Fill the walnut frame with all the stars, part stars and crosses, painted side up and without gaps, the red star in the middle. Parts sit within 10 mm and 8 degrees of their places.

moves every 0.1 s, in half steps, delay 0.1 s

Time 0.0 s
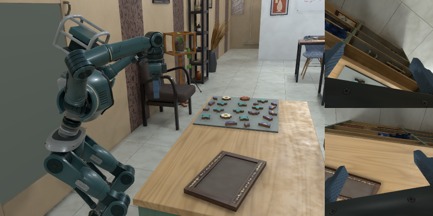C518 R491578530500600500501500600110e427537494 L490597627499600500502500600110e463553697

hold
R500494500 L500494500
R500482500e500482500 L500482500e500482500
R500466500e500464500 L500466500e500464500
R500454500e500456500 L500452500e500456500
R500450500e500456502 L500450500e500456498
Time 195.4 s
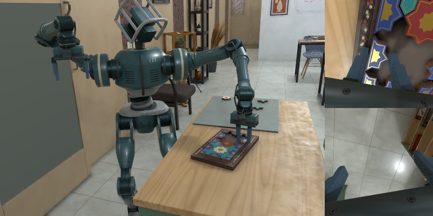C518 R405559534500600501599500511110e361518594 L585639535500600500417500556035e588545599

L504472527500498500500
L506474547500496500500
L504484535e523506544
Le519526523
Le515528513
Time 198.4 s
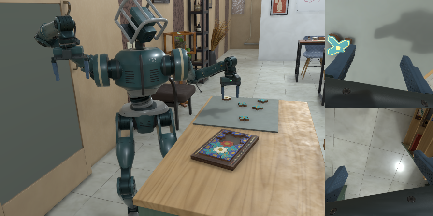C518 R405559534500600501599500511110e361518594 L597627661500600499400500499075e544601705

L511506603501486499500e455502508
L511508601500484500500e467508501
L510510591500486500500e473498504
L507510579503488500500e480490505
L506512567503488500500
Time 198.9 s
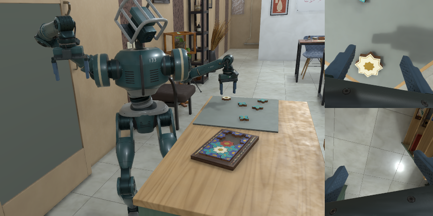C518 R405559534500600501599500511110e361518594 L599629686500600499401500486075e532600708

L506516544500492500500
L504516527500496500500
L501510513
hold
hold
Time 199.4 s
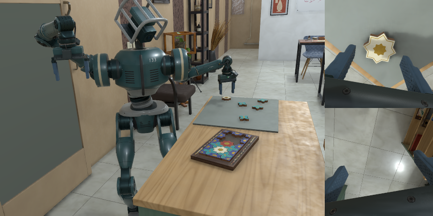C518 R405559534500600501599500511110e361518594 L601632700500600500402500479075e530599709

hold
L499512501
L496524501500498500500
L497530500
L500530500
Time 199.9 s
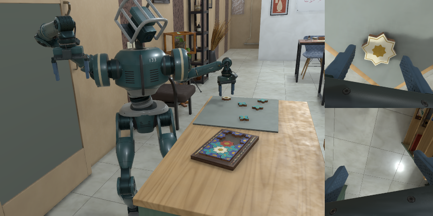C518 R405559534500600501599500511110e361518594 L600635700500600500402500478075e529600708

L501522501
L500512500
L500506500
hold
hold
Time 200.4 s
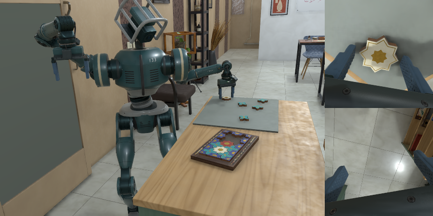C518 R405559534500600501599500511110e361518594 L600640700500600500403500478075e528601708

L500500500500500500460
L500500500500500500460
L500500500500500500460
L500500500500500500460
L500496500500500500490
L500486500500500500490
